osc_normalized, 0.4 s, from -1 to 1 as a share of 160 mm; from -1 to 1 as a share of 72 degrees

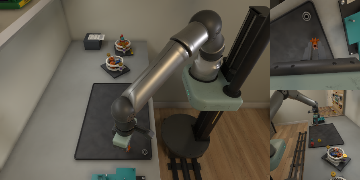R 472 455 50, 0 0 -100, 33 95 0, 13. Base. Camera 441 762 662, 0 -71 -71, -100 0 1

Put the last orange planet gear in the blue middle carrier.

[0.054, -0.473, 0.184, 0.000, 0.005, -0.013, 0.89, 0.000, 0.000, 0.000]
